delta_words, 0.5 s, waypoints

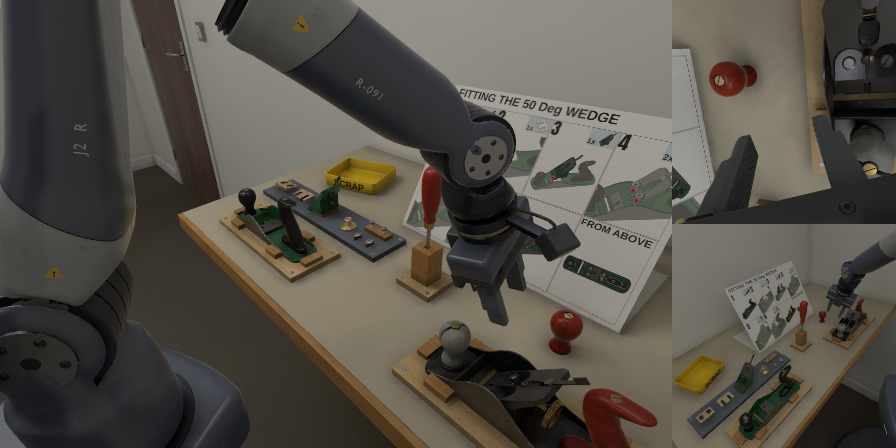R 187 351 388, 34 94 8, -61 29 -74, 46. Base. Camera 464, -3 51 86, 100 7 0

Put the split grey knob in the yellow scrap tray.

R left 50 near 11 tipnear 7 ccw 20 tipright 13 open 7
